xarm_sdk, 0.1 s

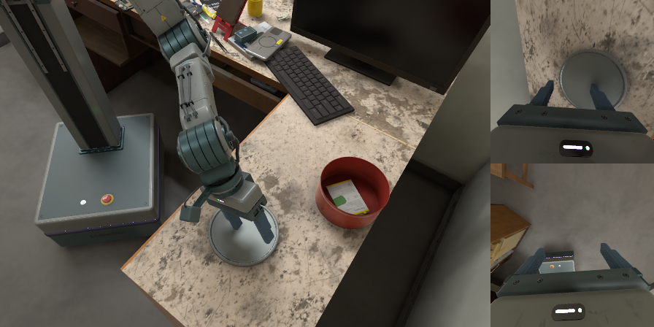R 725 -239 139, 0 0 -100, 0 -100 0, 110. L 624 526 41, 32 32 -89, -63 -63 -45, 72. Camera 886 472 642, -57 9 -82, 15 99 1
right.set_servo_cartesian([724.9, -239.5, 138.9, 179.9, 0.1, 0.0])
right.set_gripper_position(850)
left.set_servo_cartesian([623.7, 526.5, 40.9, -153.2, 0.0, -44.9])
left.set_gripper_position(557)

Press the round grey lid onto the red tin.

right.set_servo_cartesian([724.4, -240.1, 139.0, 179.9, 0.1, 0.0])
left.set_servo_cartesian([591.7, 495.3, 40.6, -145.7, -0.1, -44.9])
left.set_gripper_position(568)
